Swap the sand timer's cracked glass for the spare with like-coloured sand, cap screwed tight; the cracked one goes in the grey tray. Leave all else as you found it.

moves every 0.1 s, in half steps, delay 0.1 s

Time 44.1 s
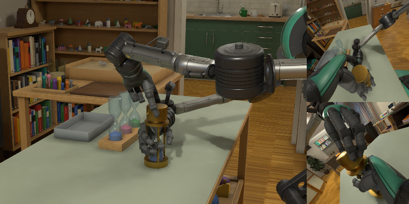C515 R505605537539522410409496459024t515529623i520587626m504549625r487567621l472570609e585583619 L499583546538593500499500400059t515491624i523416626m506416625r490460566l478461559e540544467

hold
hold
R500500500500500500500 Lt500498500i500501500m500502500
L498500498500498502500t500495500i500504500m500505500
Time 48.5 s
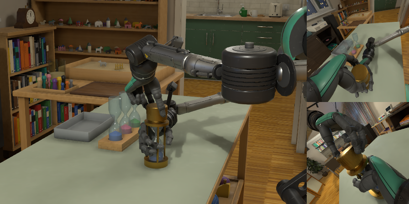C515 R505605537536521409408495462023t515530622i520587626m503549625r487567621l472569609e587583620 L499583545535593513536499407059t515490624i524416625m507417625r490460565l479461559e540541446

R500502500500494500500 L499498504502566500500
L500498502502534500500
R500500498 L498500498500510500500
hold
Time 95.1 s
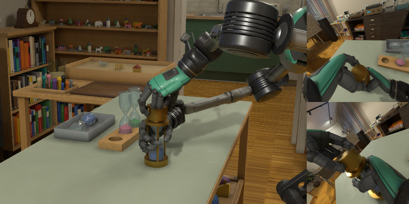C515 R503604539523520405403495476021t517529622i521581626m506548625r487563621l473574609e591583622 L500583547493593537598500519051t515487625i524420626m506421625r490460565l478461559e541523448

R502500500500492498500 L496502499500584498500t501481497i499511498m500512497r500500497l501499497e510496447
R502500500500492500500 L496502501500578498500r500500497
R502500500500492500500 L496502501502574498500i499510499l500500498
R500500500500492500500 L496500501502570498500t500481497r500500497l500500498
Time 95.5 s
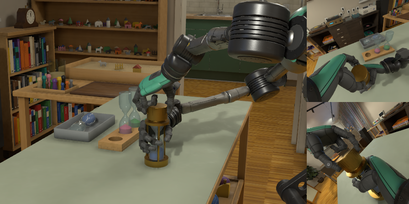C515 R503604539528520406404495471021t517529622i521581626m506548625r487563621l473574609e590583621 L500583547513593534594500465050t516486625i524421625m506422625r490460562l479460556e542524441

R500500500500492500500 L496500501500566498500
R500500500500492500500 L495500503500570498500r500499497l500499498e490556524
R500502500500492498500 L495500505500576498500
R502502500500490498500 L497498505500580498500
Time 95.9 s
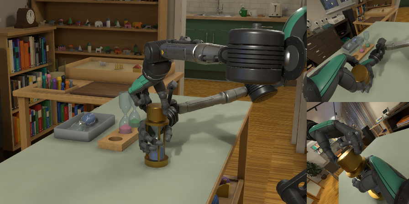C515 R504604539533520408406495466021t517529622i521581626m506548625r487563621l473574609e588583620 L499583547529593524564500423050t516486625i524421625m506422625r490459559l479460553e541534442

R502500500500490500500 L497498503500580498500t499481497m500511498r500499498l500499498
R500500500500492500500 L497498503500576500500
R500502500500494500500 L499498504500558500500
L502498502500528500500r499498499
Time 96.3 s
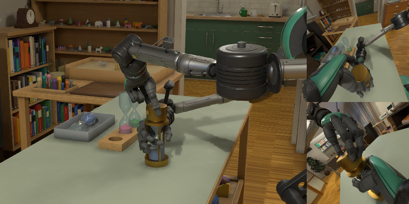C515 R504604540539520410409495459021t517529622i521581626m506548625r487563621l473574609e585583618 L499583547538593502506500400050t515486625i524421625m506422625r490458556l478458551e540542467

hold
hold
hold
hold
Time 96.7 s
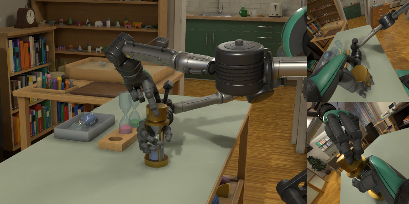C515 R504604540539520410409495459021t517529622i521581626m506548625r487563621l473574609e585583618 L499583547538593500499500400050t515487625i524422625m506422625r490457556l478458551e540542468

hold
L497496497
hold
hold
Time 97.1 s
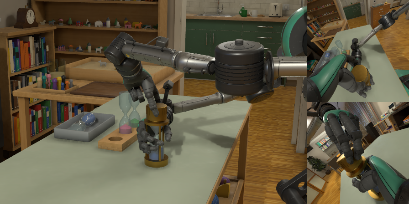C515 R504604540540520410409495459020t517529622i521581626m506548625r487563621l473574609e585583618 L499583547538593500499500400050t515487625i524422625m506422625r490457556l478458551e540542468

hold
L500498500500494500500t500490499i499505500m500506499
R502502500500502500500 L500498498500486500500t499500500i500501500m500501500
R500502500500504500500 L499498496500468500500t500501500i500499500m500499500e493492441
R500502500500506500500 L499500496500450500500t500501500i500498500m500498500
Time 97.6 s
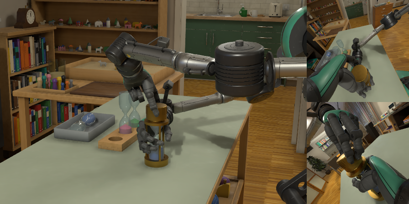C515 R504604540539520410409495459020t517529622i521581626m506548625r487563621l473574609e586583619 L499583547537593503507500400052t514488625i524421626m506421626r490457556l478458551e539542461

R498500500500508500500 L501500494500432500500t501502500i500498500m500498500
R498500498500508498500 L504502493500418502500t501503500i500497500m500497500e505452407
R498500498500508498500 L506500493500420502500t501504500i500495500m500495500r500502504l500501503e510428430
R500500500500508500500 L507500495500430500500t500502500i499496500r500501503e513422462
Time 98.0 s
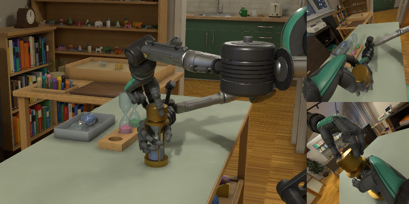C515 R504604539534520408407495464021t517529622i521581626m506548625r487563621l473574609e588583620 L499583546530593520556500417057t515490625i525418626m506418626r490457556l478458551e540533443

R500500500498508500500 L506500499502436498500t500501500r500502507l501502506
R498500498498506500500 L505500497502438498500r500500504
R498500498500506500500 L505500497500438500500r500500504l500500503e511442515
R498500498502506498500e505492507 L504500499500438500500r500500502l500500502e501484513
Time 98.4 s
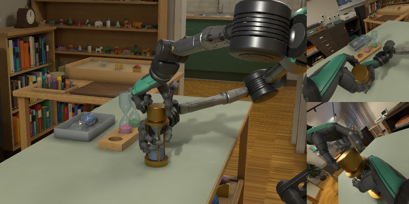C515 R503604539530519407405495469021t517529622i521581626m506548625r487563621l473574609e589584620 L500583546520593532585500447062t515492625i524415626m506415626r490459562l478460556e543520441

R498500500500506498500e505492507 L502500500500436500500r500500502e493520513
R498500498500508500500 L502496500500422502500l501501502
R498500498500510500500 L506498501500406502500r500500501l501500501
R500500500500510500500 L507496504500406502500r500501501l501500501
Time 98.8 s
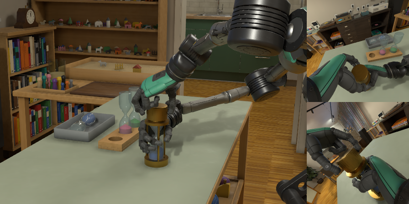C515 R503604539524520405403495475021t517529622i521581626m506548625r487563621l473574609e591583622 L500583546499593538600500504062t515492625i523415626m506415626r490458564l478461559e542519450

R498500500500508500500 L505498503500420502500e500496584
L504500501500452500500r500501501
L502500500500482500500
L500502498
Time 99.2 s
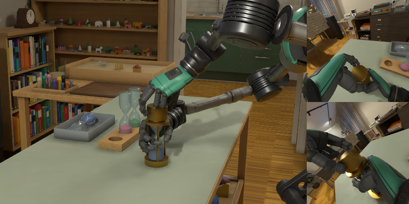C515 R502604539520520404402495479021t516529622i521581626m506548625r487563621l473574609e593583622 L501583547481592533588501548062t515492625i524415626m506415626r490459565l479461559e541519461

hold
hold
hold
L500502500
hold
